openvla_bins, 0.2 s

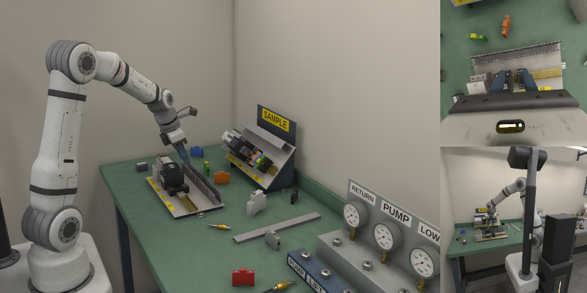R -122 38 1484, 31 82 49, 36 38 -86, 38. Base. Camera 1595, -1 -93 -37

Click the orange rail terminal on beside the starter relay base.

161 127 156 134 158 129 88 128 128 128
